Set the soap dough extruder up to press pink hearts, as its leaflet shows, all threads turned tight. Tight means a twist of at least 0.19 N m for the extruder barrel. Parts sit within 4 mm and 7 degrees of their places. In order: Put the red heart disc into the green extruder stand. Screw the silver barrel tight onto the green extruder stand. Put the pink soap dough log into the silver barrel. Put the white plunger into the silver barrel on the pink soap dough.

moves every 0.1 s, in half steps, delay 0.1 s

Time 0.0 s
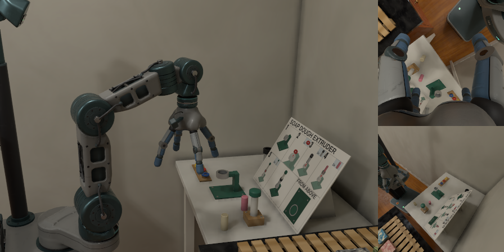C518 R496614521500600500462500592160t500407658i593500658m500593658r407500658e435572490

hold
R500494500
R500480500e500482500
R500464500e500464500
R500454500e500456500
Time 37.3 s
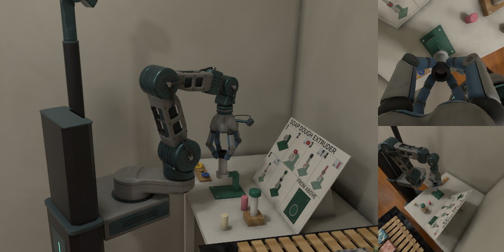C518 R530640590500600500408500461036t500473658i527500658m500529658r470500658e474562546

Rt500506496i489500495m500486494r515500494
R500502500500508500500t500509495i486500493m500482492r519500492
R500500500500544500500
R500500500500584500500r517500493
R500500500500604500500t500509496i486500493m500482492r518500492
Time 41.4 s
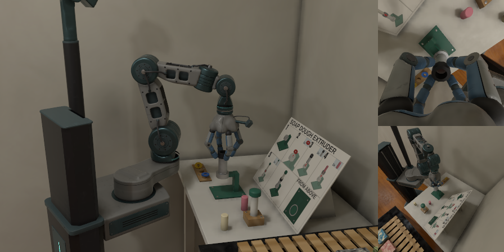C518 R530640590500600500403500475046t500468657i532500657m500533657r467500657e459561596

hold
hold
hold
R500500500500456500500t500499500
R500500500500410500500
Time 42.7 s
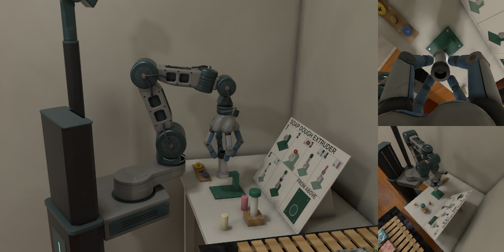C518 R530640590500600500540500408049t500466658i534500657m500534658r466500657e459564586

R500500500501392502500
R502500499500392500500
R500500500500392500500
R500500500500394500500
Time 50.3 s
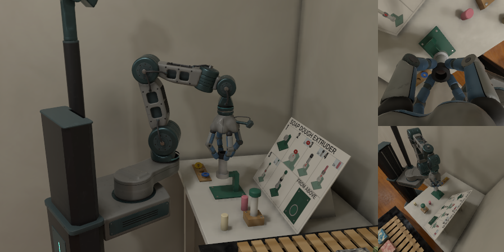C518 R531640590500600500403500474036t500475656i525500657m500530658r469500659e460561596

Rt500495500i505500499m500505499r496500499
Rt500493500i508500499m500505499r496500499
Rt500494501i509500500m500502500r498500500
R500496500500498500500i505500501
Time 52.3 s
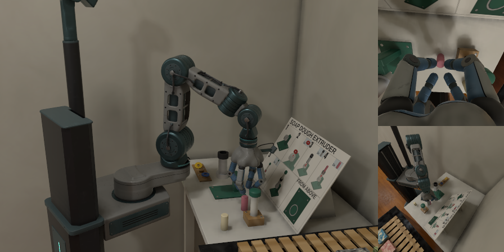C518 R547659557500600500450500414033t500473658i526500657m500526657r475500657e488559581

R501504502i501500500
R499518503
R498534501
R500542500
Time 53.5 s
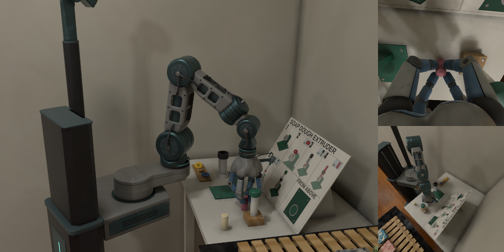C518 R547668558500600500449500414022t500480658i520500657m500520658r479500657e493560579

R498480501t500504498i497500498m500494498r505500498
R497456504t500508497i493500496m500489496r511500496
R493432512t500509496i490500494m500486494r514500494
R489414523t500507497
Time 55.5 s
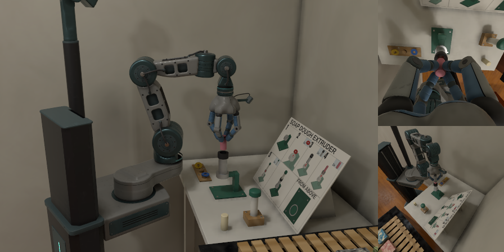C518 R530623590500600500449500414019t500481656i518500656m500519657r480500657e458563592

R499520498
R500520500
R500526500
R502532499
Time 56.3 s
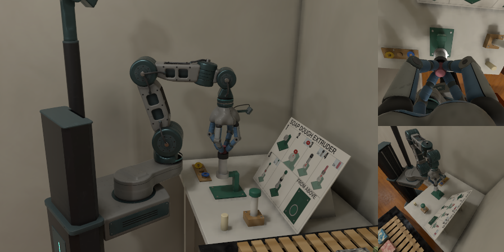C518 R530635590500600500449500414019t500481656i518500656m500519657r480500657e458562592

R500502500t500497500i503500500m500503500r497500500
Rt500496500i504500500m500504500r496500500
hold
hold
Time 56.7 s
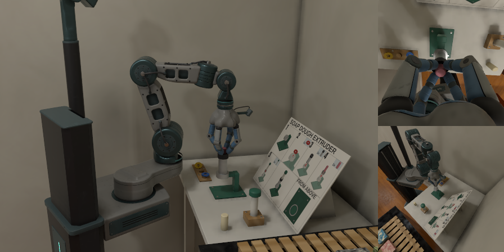C518 R530635590500600500449500414026t500477657i521500656m500522657r477500657e458562592

Rt500499500i502500500m500502500r498500500
Rt500497500i504500500m500504500r497500500
R504492494t500489501i512500501m500511500r490500500
R508480483
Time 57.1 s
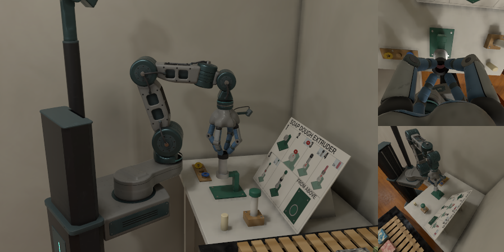C518 R530635590500600500449500414037t500472657i527500657m500528657r472500657e459562592

R518482458
R530492433
R536504417
R538510411m500501500
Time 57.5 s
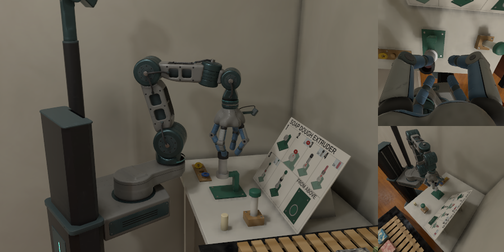C518 R536633577500600500449500414050t500465658i534500658m500534657r465500657e465562590

R540512410
R541512410
R540516410
R538516411
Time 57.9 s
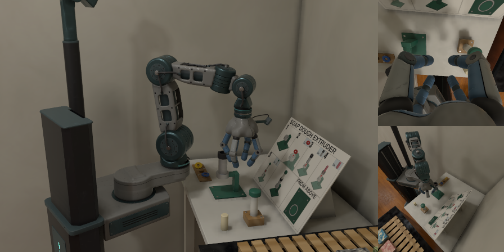C518 R544635558499600500449500414051t500465658i535500658m500535657r465500657e478560584

R535518415
R535522419
R526524439
R518524458
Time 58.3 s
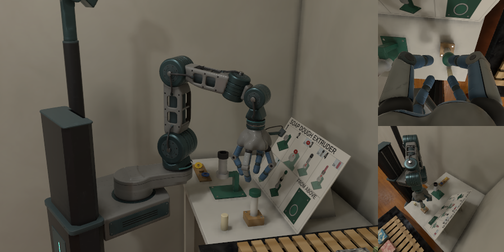C518 R551640541499600501449500414051t500465658i535500658m500535657r465500657e490560574

R508516481
R504506494
hold
hold
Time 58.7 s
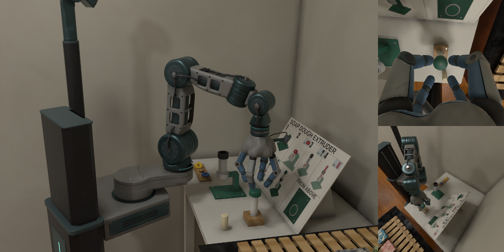C518 R553642538500600500449500414051t500465658i535500658m500535657r465500657e492560573

R498520501
R496540502
R496546502
R498542501t500506500i494500500m500494500r505500500
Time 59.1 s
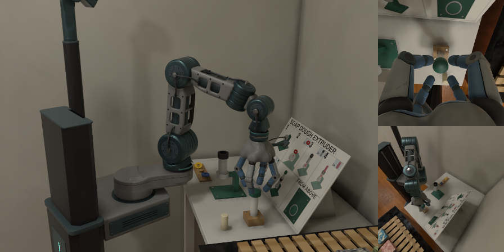C518 R552649538500600500449500414051t500465658i535500658m500535657r465500657e493560572

R500526500t500513500i488500500m500488500r511500500
R501512502t500513500i488500500m500488500r511500500
Ri489500500m500488500r512500500
Rt500503498i496500498m500496498r503500498
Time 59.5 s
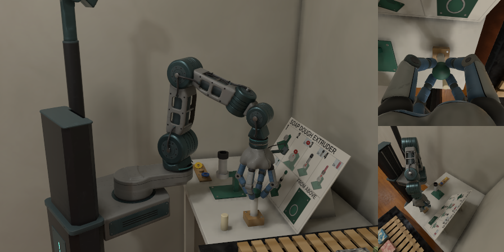C518 R552652539500600500449500414034t500474659i526500659m500528659r473500659e494560572

Rt500508495i489500494m500489494r510500495
Rt500513493i483500490m500482490r517500491
R500498500t500514494i481500491m500480491r518500491
R500478500t500513494
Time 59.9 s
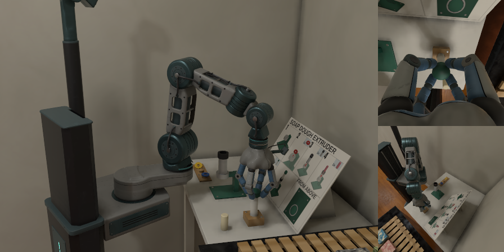C518 R552652539500600500449500414033t500475657i525500657m500527657r474500657e494560572

R498454501i482500492
R495430509m500481491
R492414519
R481416544
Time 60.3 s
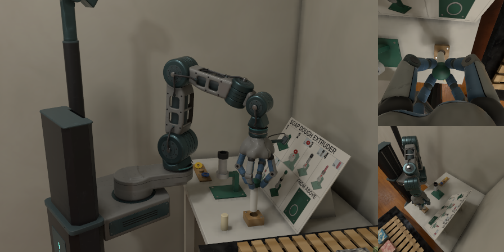C518 R551639540500600500449500414033t500475657i525500657m500527657r474500657e489560575

R471428569
R464436583
R463440586
R463442586
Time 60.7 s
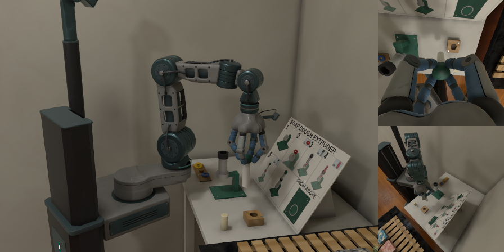C518 R544624557501600500449500414033t500475657i525500657m500527657r474500657e477560584

R462444589
R462446589
R462446589
R461450587
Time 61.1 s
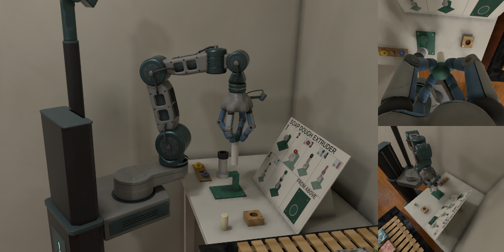C518 R536613575501600500449500414033t500475657i525500657m500527657r474500657e467561590

R464460583
R474482566
R483502543
R491508522
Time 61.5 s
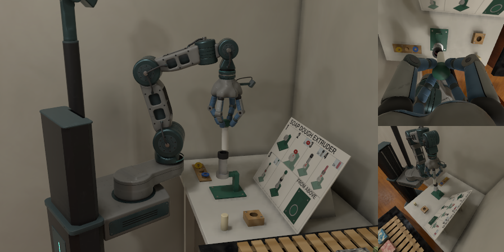C518 R530608589500600499449500414033t500475657i525500657m500527657r474500657e461562592

hold
hold
hold
hold
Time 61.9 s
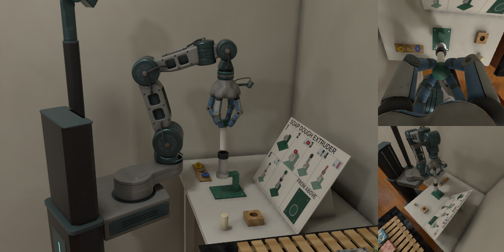C518 R530609590500600500449500414033t500475657i525500657m500527657r474500657e460562592

R499508498
R501516497
R501518497
R500520500
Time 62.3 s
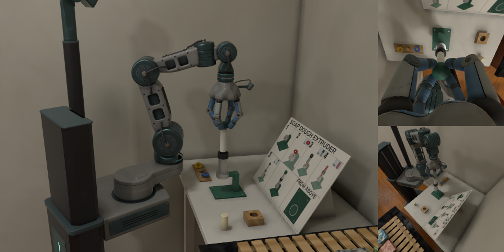C518 R530611590500600500449500414033t500475657i525500657m500527657r474500657e460562592

R500526500
R501532502
R501534502
R501530502t500509496i486500494m500485493r514500494e495502494
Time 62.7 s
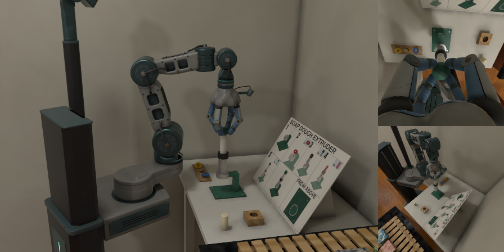C518 R530618590500600500449500414033t500475657i525500657m500527657r474500657e459562592

R500520500t500503499i495500498m500495498r505500498
R500508500t500499500i501500500m500501500r499500500
Rt500497500i503500500m500503500r497500500
Rt500495500i505500500m500505500r495500500
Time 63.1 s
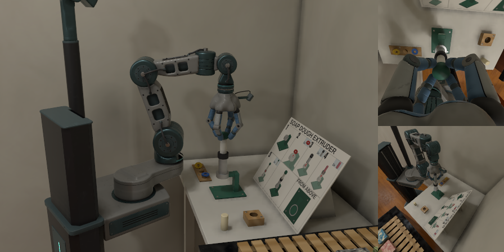C518 R530620590500600500449500414037t500473658i527500658m500529658r471500657e458563591

Rt500491500i508500500m500508500r492500500
Rt500493500m500505500r495500500
R500500500t500497500i504500500m500502500
R500492500t500491500i510500500m500509500r491500500
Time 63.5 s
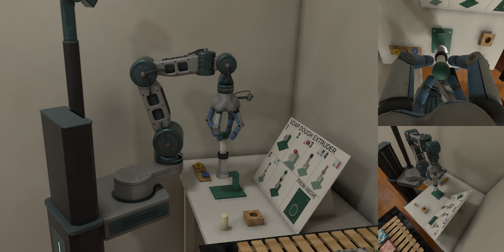C518 R530621590500600500449500414051t500465657i535500658m500535658r465500657e458563591

R500476500t500485500i515500500m500515500r485500500e503494525
R497456499t500487500m500513500e504490542
R492438497e506492531
R478438491
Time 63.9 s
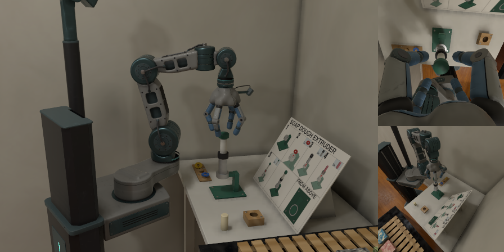C518 R529612590500600500449500414079t500451658i549500658m500548658r452500657e459561597

R457458483
R446478484
R452490487
R471498490
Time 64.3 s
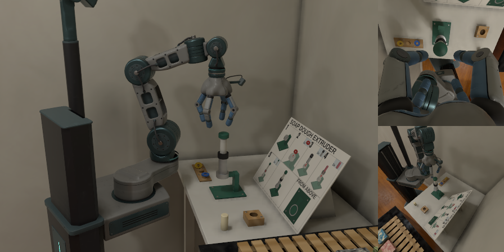C518 R520605587501600500449500414080t500451658i549500658m500549658r450500657e452563599

hold
hold
hold
hold
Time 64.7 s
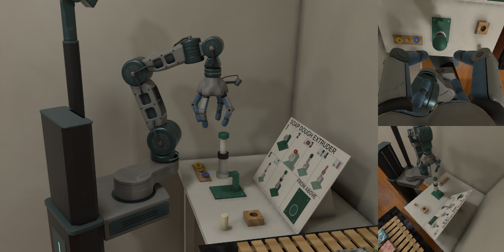C518 R518606587500600500449500414080t500451658i549500658m500549658r450500657e451564599

hold
hold
hold
hold
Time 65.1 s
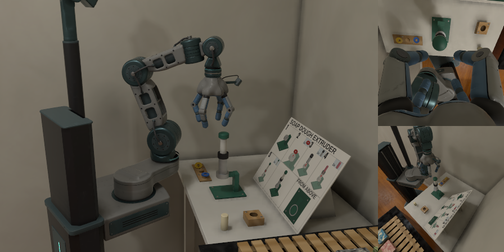C518 R518606587500600500449500414080t500451658i550500658m500549658r450500657e451564599

hold
hold
hold
hold
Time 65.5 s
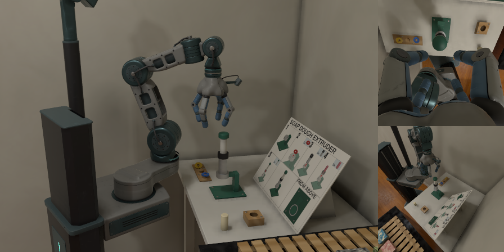C518 R518606587500600500449500414080t500451658i549500658m500549658r450500657e451564599

done
